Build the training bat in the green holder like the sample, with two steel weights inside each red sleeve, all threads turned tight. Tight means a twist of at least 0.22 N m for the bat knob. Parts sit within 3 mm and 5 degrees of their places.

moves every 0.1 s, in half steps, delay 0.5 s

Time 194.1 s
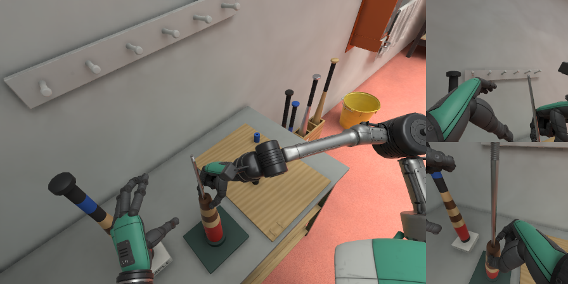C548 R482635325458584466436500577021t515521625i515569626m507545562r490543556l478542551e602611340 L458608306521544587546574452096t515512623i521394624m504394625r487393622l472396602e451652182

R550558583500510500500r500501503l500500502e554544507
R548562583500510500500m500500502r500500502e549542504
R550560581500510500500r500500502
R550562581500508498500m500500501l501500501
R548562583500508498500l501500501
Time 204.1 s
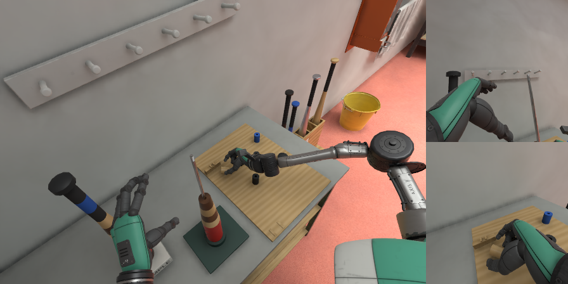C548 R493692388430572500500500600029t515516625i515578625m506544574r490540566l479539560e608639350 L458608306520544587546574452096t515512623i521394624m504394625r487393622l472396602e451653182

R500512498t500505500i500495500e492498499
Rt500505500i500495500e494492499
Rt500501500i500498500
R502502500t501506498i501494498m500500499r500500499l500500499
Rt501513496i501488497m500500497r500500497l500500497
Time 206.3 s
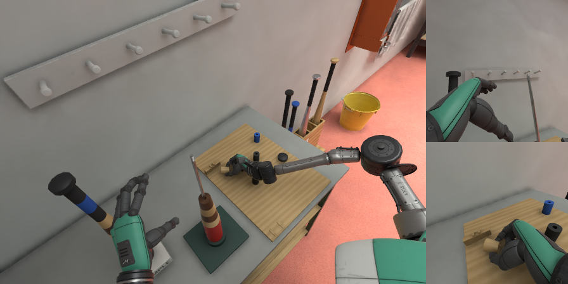C548 R493704390431572503504500600011t515529624i515567625m507545563r490541557l478541551e605643351 L458608306521544587546574452096t515512623i521394624m504394625r487393622l472396602e451652182

R499432494508492476500
R499468494511488468500
R497490494512486464500
R497496494514486463500
R499496492514488463500
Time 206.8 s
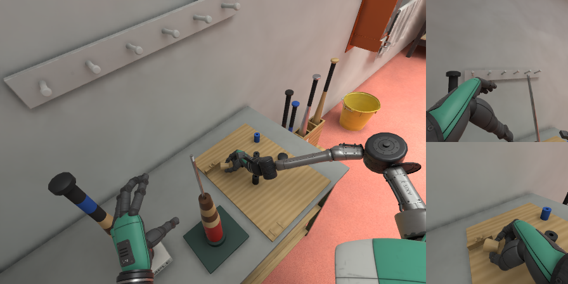C548 R493692390432574503503499600011t515529624i515567625m507545563r490543556l478542551e607636350 L458608306521544587546574452096t515512623i521394624m504394625r487393622l472396602e451652182

R499496492512488465500
R497496492512488465500
R497496492512486464500
R497496492512486464500
R497498492514486463500e461480484
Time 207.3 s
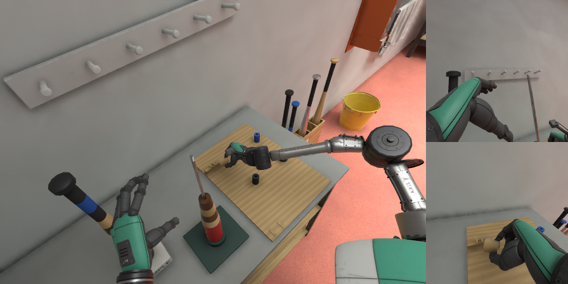C548 R494686389455589505491490599011t515529624i515567625m507545563r490543556l478542551e600629348 L458608306520544587546574452096t515512623i521394624m504394625r487393622l472396602e451652182

R496498490514488463500e456478481
R498498490514488463500
R499498492512488465500
R499498492512486465500
R497498492512486464500
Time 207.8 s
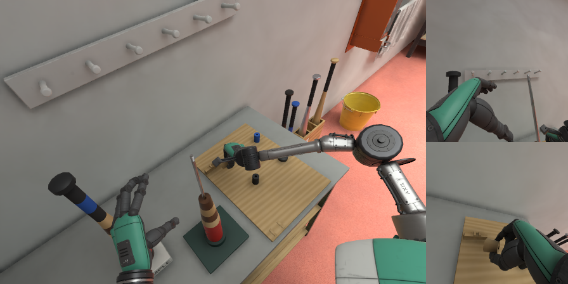C548 R494685387485598512476485596011t515529624i515567625m507545563r490543556l478542551e590624345 L458608306520544587546574452096t515512623i521394624m504394625r487393622l472396602e451652182

R496498490512488464500
R498500490512488464500
R498500490514486465500
R499500492514486465500
R499500492514486465500e470516491
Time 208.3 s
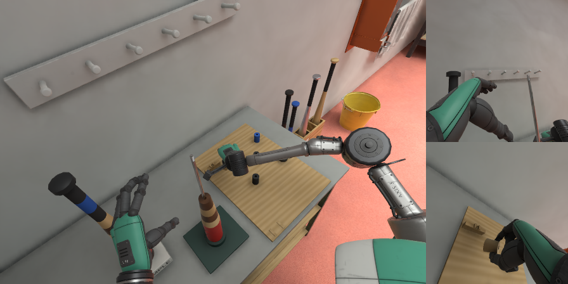C548 R495685385514596523460484590011t515529624i515567625m507545563r490543556l478542551e580621341 L458608306520544587546574452096t515512623i521394624m504394625r487393622l472396602e451652182

R499500492512488464500e473532498 Le499502504
R498504490512488464500e476538500
R499512492512488465500e473538498
R501530492513488467500e475542498
R501562494509492478500e480552501
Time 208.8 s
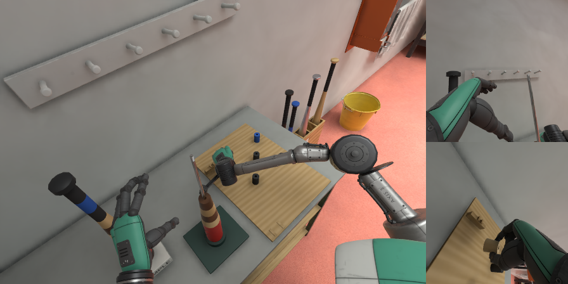C548 R495684384540584537446489583011t515529624i515567625m507545563r490543556l478542551e571622336 L458608306520544587546574452096t515512623i521394624m504394625r487393622l472396602e451652182

R499584496e484554503
R500576498
R500550500
R500520500
R502508498500498500500
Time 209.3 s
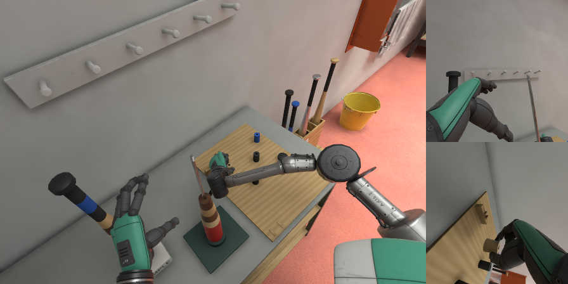C548 R496688382559564549436499577011t515529624i515567625m507545563r490543556l478542551e564633336 L458608306520544587546574452096t515512623i521394624m504394625r487393622l472396602e451652182

hold
hold
hold
hold
Rt503512497i502487497
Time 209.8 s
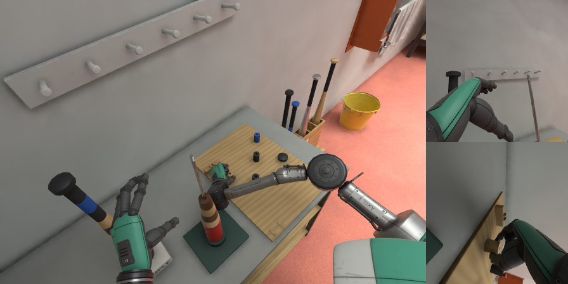C548 R495701382559563551436499576012t514529624i515567625m507545563r490543556l478542551e562639336 L459607306520544588546575452096t515512623i521394624m504394625r487393622l472396602e451653182

Rt501504499i501496499
Rt500499500i500501500
Rt500499500i500501500
Rt500498500i500501500
Rt500498500i500502500
Rt500496500i500503500
Rt501497500m500500501
Rt501497500i500501500m500499505r500500503l500499501
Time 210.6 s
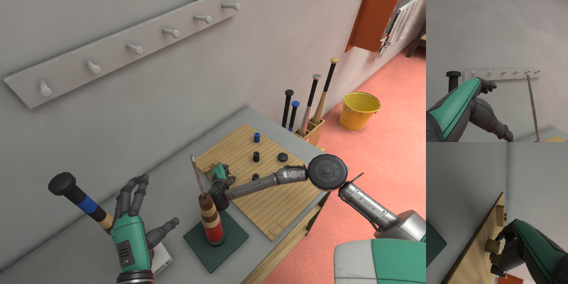C548 R495701382559563551435500576014t513527624i515569625m507545563r490543556l478542551e563639336 L458608306520544587546574452096t515512623i521394624m504394625r487393622l472396602e451653182

Rt501498500m500500506r500498506l501498505
Rt501498500m500500506r500499504l500499504
Rm500500505r500498505l501499506
Rm500499504r500499504
Rm500499503r500498503l501499504
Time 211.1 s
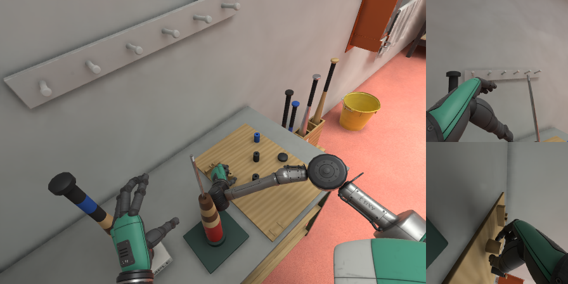C548 R495702382559563551435500576020t514523624i514572625m507545565r490543557l478541551e563639336 L458608306521544587546574452096t515512623i521394624m504394625r487393622l472396602e451653182

Rr500500502l500500502
R500498500t501497500i501503500r500500502l500500501
R500490500t501493500i501507500
R500478500i500506500
R500460500
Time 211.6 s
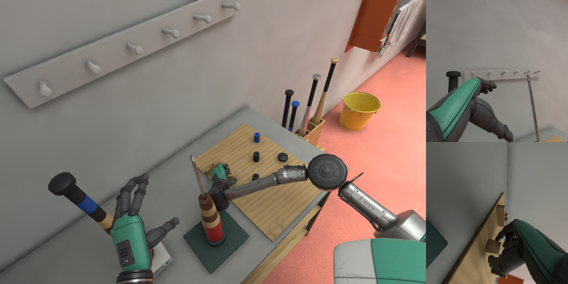C548 R495701382559563551435500576021t514522624i515572625m507543573r490540565l479539559e563639337 L458608306521544587546574452096t515512623i521394624m504394625r487393622l472396602e451653182

R500446500
R502434500495500507500
R502430502488500512500
R505452503483502519500
R505482503478502524500
R505500503476500528500
